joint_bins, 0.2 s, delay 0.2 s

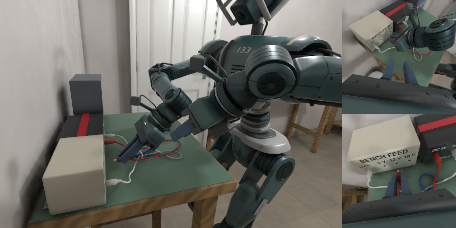R joints 77 -10 -93 77 -147 86 90, 523 141 951, 70 0 -71, 0 -100 1, 11. L joints 99 89 -96 123 -65 53 -34, 410 260 1063, 35 -61 -71, -87 -48 -2, 26. Torso joints 417. Base. Camera 559 601 1238, -32 -89 -33, -95 32 5

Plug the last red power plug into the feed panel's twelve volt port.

128 128 128 128 128 128 128 0 128 128 128 128 128 128 128 59 128 128 128 128
